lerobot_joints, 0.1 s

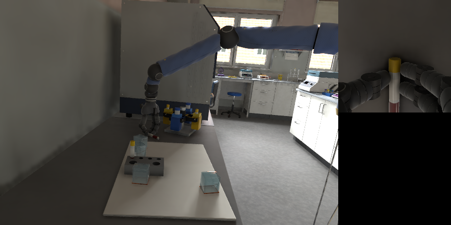R joints 94 33 -135 53 -54 26 -104, 958 -527 23, 1 0 -100, -75 -66 0, 11, tips 0 -17 177, 15 17 178, -15 17 178. Torso joints 823. Base. Camera 934 781 463, -6 -97 -24, -100 5 7
{"j1.pos": 93.5, "j2.pos": 33.0, "j3.pos": -135.0, "j4.pos": 53.3, "j5.pos": -54.2, "j6.pos": 25.9, "j7.pos": -103.6, "grip.pos": 7, "thumb_x.pos": 0.0, "thumb_y.pos": -17.0, "thumb_z.pos": 176.5, "index_x.pos": 15.2, "index_y.pos": 16.6, "index_z.pos": 178.1, "middle_x.pos": -15.2, "middle_y.pos": 17.2, "middle_z.pos": 177.9, "t1.pos": 822.8, "forward.pos": 0.0, "left.pos": 0.0, "turn_left.pos": 0.0}

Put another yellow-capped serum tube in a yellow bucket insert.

{"j1.pos": 92.6, "j2.pos": 34.8, "j3.pos": -130.1, "j4.pos": 55.6, "j5.pos": -57.2, "j6.pos": 22.0, "j7.pos": -108.9, "grip.pos": 0, "thumb_x.pos": 0.0, "thumb_y.pos": -11.8, "thumb_z.pos": 175.2, "index_x.pos": 15.2, "index_y.pos": 12.8, "index_z.pos": 176.8, "middle_x.pos": -15.2, "middle_y.pos": 14.6, "middle_z.pos": 177.3, "t1.pos": 822.4, "forward.pos": 0.0, "left.pos": 0.0, "turn_left.pos": 0.0}
